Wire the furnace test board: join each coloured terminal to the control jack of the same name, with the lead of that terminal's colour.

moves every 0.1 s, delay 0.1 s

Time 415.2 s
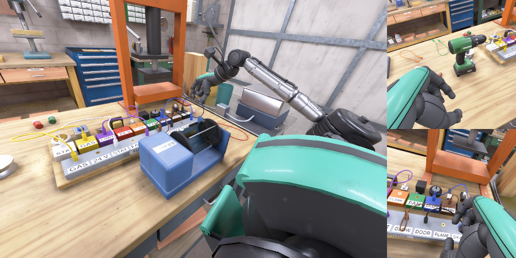C532 R512559399469594486459500591015t517525606i518565607m506543574r490540566l478539559e588540321 L381534217537588530563500422010t515471624i515435626m507457574r490460566l478461559e428523123 E444529

R532518539502518496500t501504500e498500502
R531520539502518496500t500502499i500498499
R531523539501518497500t500506498i501493497m501500498r500501498l501500499
R530527537501518497500t499500500i500499500m501500500r500501500l501500500
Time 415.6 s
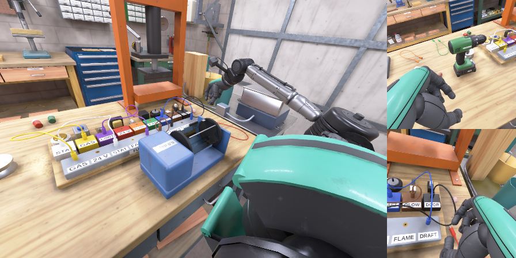C532 R525566414472596494482500598011t518528606i518564607m506543574r490540566l478539559e588539322 L381534217537588530563500422010t515471624i515435626m507457574r490460566l478461559e428523123 E444529

R528530535501518496500t500500501i500502501l500500501
R525534532501518496500
R521535528500517496500
R516530521500514497500
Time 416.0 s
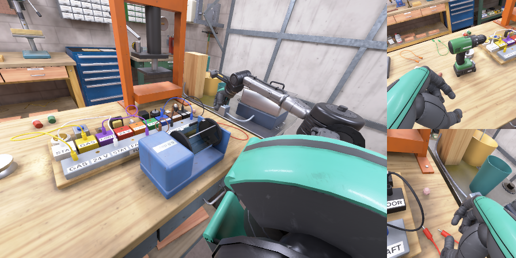C532 R537580429476597501508501600010t517529607i518565608m507543574r490541566l479539560e584538326 L381534217537588530563500422010t515471624i515435626m507457574r490460566l478461559e428523123 E444529

R511521515501510498500
R505511508501505499500
hold
hold
